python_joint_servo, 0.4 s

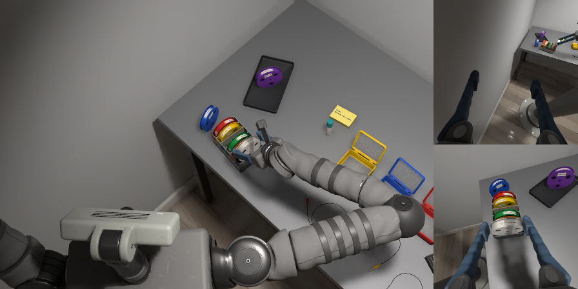R joints 105 83 -125 135 -138 38 25, 479 -266 131, 60 40 -69, 56 -83 0, 81. L joints 155 24 72 125 3 136 132, 165 507 361, 76 -39 -52, -51 -86 -10, 124. Camera -296 -277 1594, 47 7 -88, -6 -99 -11
right.servo_j([1.839, 1.450, -2.178, 2.349, -2.403, 0.668, 0.437])
right.gripper.move(0.081)
left.servo_j([2.709, 0.418, 1.260, 2.179, 0.057, 2.366, 2.310])
left.gripper.move(0.124)

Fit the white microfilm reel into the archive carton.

right.servo_j([1.657, 1.418, -2.122, 2.306, -2.567, 0.590, 0.573])
right.gripper.move(0.075)
